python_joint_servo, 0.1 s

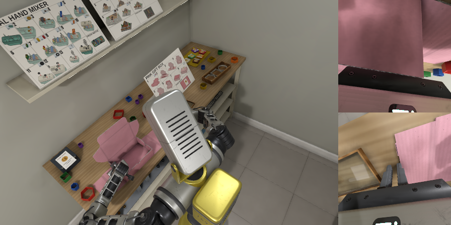R joints 50 38 -54 81 57 -94 33, 493 -265 13, -1 -5 -100, 2 100 -5, 13. L joints 60 35 -86 100 25 -68 76, 527 119 22, 62 -1 -78, 1 100 0, 2. Torso joints 464. Base. Camera -174 271 1133, 49 -46 -74, -76 -65 -10
right.servo_j([0.865, 0.667, -0.939, 1.412, 0.987, -1.649, 0.574])
right.gripper.move(0.013)
left.servo_j([1.041, 0.604, -1.509, 1.747, 0.440, -1.190, 1.335])
left.gripper.move(0.002)
torso.move(0.464)
base.move(0.000, 0.000, 0.000)

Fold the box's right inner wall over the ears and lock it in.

right.servo_j([0.871, 0.665, -0.927, 1.419, 1.006, -1.657, 0.577])
right.gripper.move(0.015)
left.servo_j([1.031, 0.596, -1.517, 1.723, 0.446, -1.172, 1.331])
left.gripper.move(0.000)
